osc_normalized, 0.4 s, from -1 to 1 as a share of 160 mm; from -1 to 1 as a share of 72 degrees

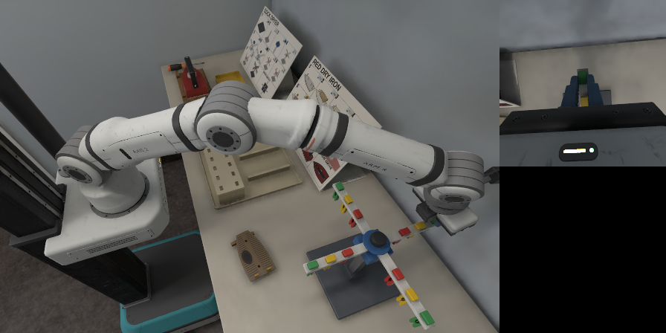R 776 -371 248, 41 2 -91, 2 -100 -1, 13. Base. Camera 305 -519 811, 16 60 -78, 95 -31 -4

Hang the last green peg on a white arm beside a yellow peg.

[0.000, 0.001, -0.032, 0.000, 0.000, 0.000, 1.00, 0.000, 0.000, 0.000]
